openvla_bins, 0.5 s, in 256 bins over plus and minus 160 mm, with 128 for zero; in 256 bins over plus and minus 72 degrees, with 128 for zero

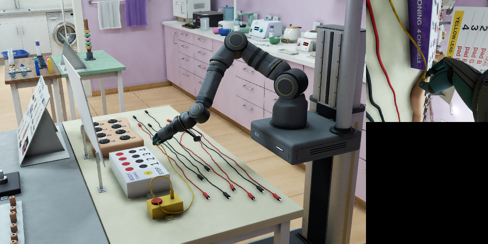R -100 82 1651, -42 47 77, -83 15 -54, 2, tips 13 30 103, 13 51 105, 5 37 54. Base. Camera 1456, -4 -94 -34

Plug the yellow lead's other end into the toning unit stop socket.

135 119 25 68 121 98 2 129 133 126 128 124 126 128 128 127 128 128 128
